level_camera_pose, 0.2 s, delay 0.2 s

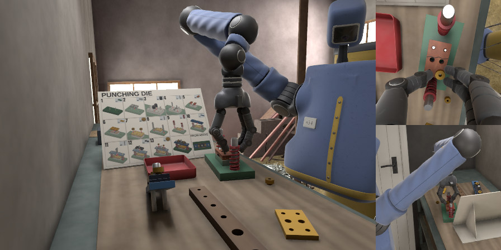R 132 187 778, 0 100 0, 96 0 28, 24, tips 0 -24 176, 15 23 178, -15 23 178. Camera 281, 0 15 99, 100 3 0
R533547445500600500596500528024t500500500i500500500m500500500

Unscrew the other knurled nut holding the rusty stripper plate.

R533547445500600500587500451019t500502500i500497500m500497500
